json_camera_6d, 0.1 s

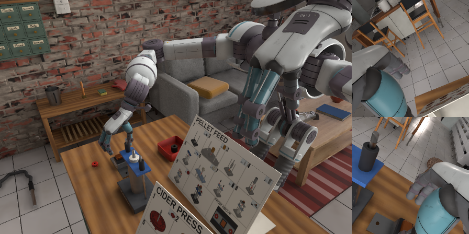R -242 126 1104, 3 87 49, -85 28 -45, 66, tips 21 15 153, 33 101 154, 9 101 154. L 157 -4 425, 3 86 51, 76 -35 55, 119, tips 21 14 152, 30 -130 154, 6 -130 154. Base. Camera 793, -3 -86 -51
{"right": {"position": [-0.242, 0.126, 1.104], "rotation": [0.532, 0.403, -0.745, -0.846, 0.284, -0.451], "gripper": 0.066, "thumb": [0.021, 0.015, 0.153], "index": [0.033, 0.101, 0.154], "middle": [0.009, 0.101, 0.154]}, "left": {"position": [0.157, -0.004, 0.425], "rotation": [-0.646, -0.372, 0.667, 0.763, -0.347, 0.545], "gripper": 0.119, "thumb": [0.021, 0.014, 0.152], "index": [0.030, -0.130, 0.154], "middle": [0.006, -0.130, 0.154]}, "base": [0.000, 0.000, 0.000]}

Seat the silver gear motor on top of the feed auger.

{"right": {"position": [-0.252, 0.139, 1.131], "rotation": [0.533, 0.406, -0.742, -0.846, 0.290, -0.449], "gripper": 0.066, "thumb": [0.021, 0.015, 0.153], "index": [0.033, 0.101, 0.154], "middle": [0.009, 0.101, 0.154]}, "left": {"position": [0.156, -0.004, 0.425], "rotation": [-0.646, -0.371, 0.667, 0.763, -0.347, 0.545], "gripper": 0.119, "thumb": [0.021, 0.014, 0.152], "index": [0.030, -0.130, 0.154], "middle": [0.006, -0.130, 0.154]}, "base": [0.000, 0.000, 0.000]}
